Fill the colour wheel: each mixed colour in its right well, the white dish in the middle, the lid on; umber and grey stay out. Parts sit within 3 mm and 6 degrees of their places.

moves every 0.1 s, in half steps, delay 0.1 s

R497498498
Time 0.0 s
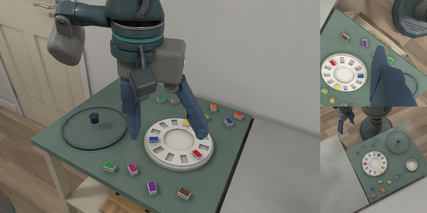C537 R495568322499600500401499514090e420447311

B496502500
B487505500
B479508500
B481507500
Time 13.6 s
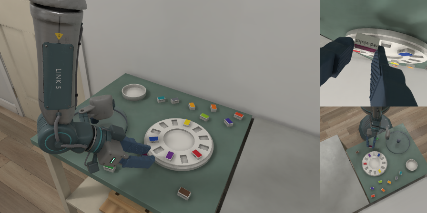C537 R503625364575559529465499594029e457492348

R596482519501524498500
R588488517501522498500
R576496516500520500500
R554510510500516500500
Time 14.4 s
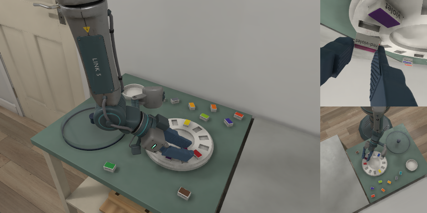C537 R527626370580558511487499599029e458496350

hold
R498508496499500502500
R498516496
R498516499
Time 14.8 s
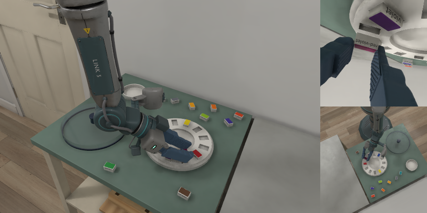C537 R527629369580559511487499599029e459497351

R498510499
R498508499
R497508498
hold
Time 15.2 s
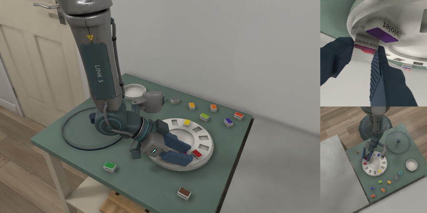C537 R527631369580559511487499599029e460500351

hold
R498496499
hold
R498498499500500500510
R498498499500500500507
hold
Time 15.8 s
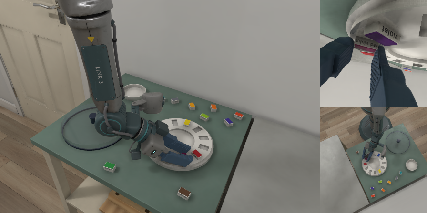C537 R527632369580559511487499599031e460500352

hold
R498492499
R498476499
R496460499500498500500
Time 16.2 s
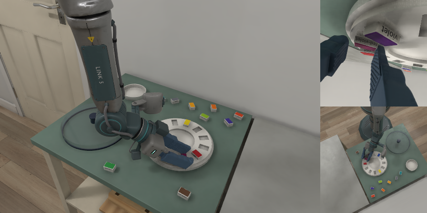C537 R527631369580559511487499599036e459498351

R484456499500488500500
R472460495500476500507
R452470492500468500500
R436480490498464499500
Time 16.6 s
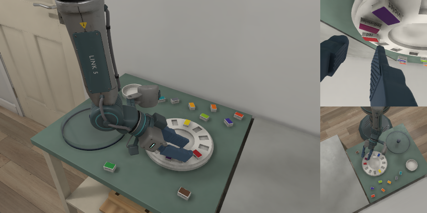C537 R523623369578559520475499597039e457490345

R426488488500462500500
R420492486500460500500
R415498486500460500500
R414500487500462500500
